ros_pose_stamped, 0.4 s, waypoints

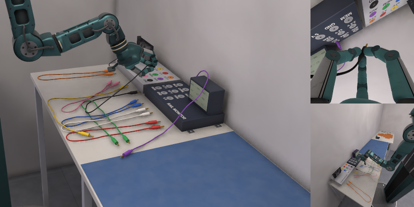R 489 -213 138, 84 -20 -50, 54 34 77, 7, tips 0 -11 152, 11 6 151, -10 6 152. Base. Camera -589 -1072 677, 71 54 -45, 63 -77 6
pose: {position: {x: 0.4887, y: -0.2131, z: 0.1383}, orientation: {x: 0.534, y: 0.682, z: 0.208, w: 0.454}}
gripper: {position: 0.0072}
thumb: {thumb_x: 0.0000, thumb_y: -0.0113, thumb_z: 0.1515}
index: {index_x: 0.0107, index_y: 0.0062, index_z: 0.1506}
middle: {middle_x: -0.0105, middle_y: 0.0061, middle_z: 0.1515}
base: {forward: 0.0000, left: 0.0000, turn_left: 0.000}

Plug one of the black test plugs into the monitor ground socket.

pose: {position: {x: 0.4981, y: -0.2396, z: 0.1354}, orientation: {x: 0.323, y: 0.874, z: 0.012, w: 0.363}}
gripper: {position: 0.0000}
thumb: {thumb_x: 0.0000, thumb_y: 0.0017, thumb_z: 0.1446}
index: {index_x: -0.0049, index_y: -0.0030, index_z: 0.1412}
middle: {middle_x: 0.0073, middle_y: -0.0038, middle_z: 0.1407}
